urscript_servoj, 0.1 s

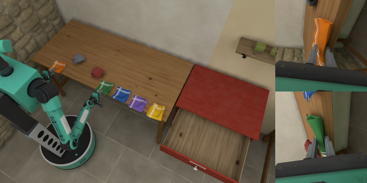R joints -29 25 -10 111 -37 -17 148, 445 -301 818, 92 5 -38, -38 -3 -93, 19. L joints 15 52 -81 109 -55 -71 26, 447 271 815, 95 9 -31, -30 -5 -95, 19. Torso joints 765. Base. Camera -219 -1088 2385, 45 27 -85, 46 -88 -4
servoj([-0.5081, 0.4323, -0.1722, 1.9417, -0.6438, -0.2969, 2.5745]) # right
rq_move(211) # right
servoj([0.2633, 0.9005, -1.4215, 1.9036, -0.9598, -1.2322, 0.4485]) # left
rq_move(211) # left
set_torso([0.765])
set_base([0.000, 0.000, 0.0000])

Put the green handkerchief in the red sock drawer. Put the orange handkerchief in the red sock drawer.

servoj([-0.5098, 0.4208, -0.1649, 1.9285, -0.6473, -0.2808, 2.5686]) # right
rq_move(234) # right
servoj([0.2589, 0.8947, -1.4226, 1.8896, -0.9671, -1.2295, 0.4581]) # left
rq_move(231) # left
